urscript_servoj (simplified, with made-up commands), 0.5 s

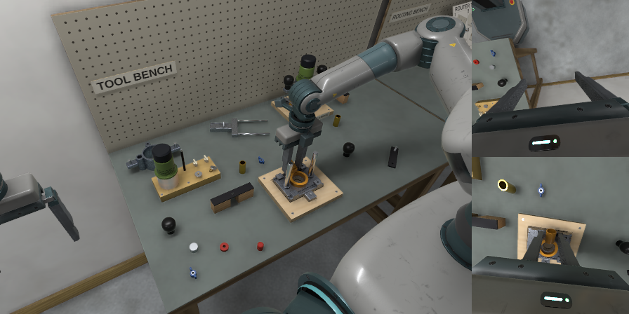R joints 102 37 -113 119 -89 71 80, 518 -161 60, 1 0 -100, 0 -100 0, 37. L joints 131 78 -119 111 102 -98 32, 472 504 220, 0 0 -100, 0 100 0, 128. Torso joints 697. Base. Camera 38 309 761, 61 -34 -71, -49 -87 0
right: servoj([1.7873, 0.6390, -1.9791, 2.0775, -1.5602, 1.2445, 1.3984])
right: rq_move(180)
left: servoj([2.2849, 1.3608, -2.0688, 1.9424, 1.7744, -1.7077, 0.5596])
left: rq_move(0)
set_torso([0.697])
set_base([0.000, 0.000, 0.0000])

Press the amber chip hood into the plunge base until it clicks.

right: servoj([1.8040, 0.6499, -1.9946, 2.1780, -1.5782, 1.2402, 1.4854])
left: servoj([2.2857, 1.3602, -2.0684, 1.9414, 1.7752, -1.7088, 0.5593])
set_base([0.000, 0.000, 0.0005])
